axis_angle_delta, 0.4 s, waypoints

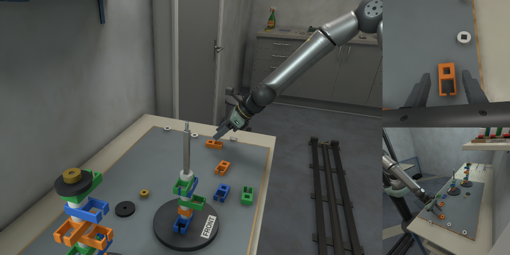R 678 -156 73, 64 3 -77, 4 -100 0, 48. Base. Camera 496 734 566, 27 -84 -46, -95 -32 2

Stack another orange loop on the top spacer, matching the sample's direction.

position: 2.4 0.2 -4.3; rotation: -0.52 0.47 -0.71 0.7
base: 0.0 0.0 0.0
